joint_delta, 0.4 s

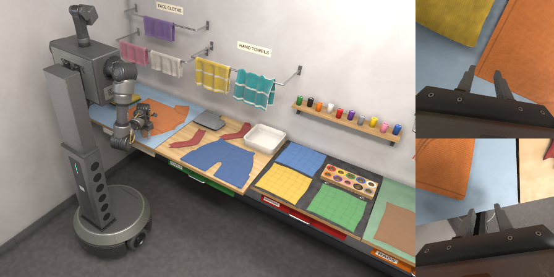R joints -20 5 -19 121 -11 -101 29, 255 -169 832, 0 0 -100, 1 -100 0, 40. L joints -2 -3 -2 110 -28 -101 44, 408 205 857, 13 3 -99, 26 -97 0, 40. Torso joints 895. Base. Camera -948 -1467 2112, 67 45 -60, 58 -82 3

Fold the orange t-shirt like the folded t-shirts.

R508495501491489500456500 L501506492493515501539500
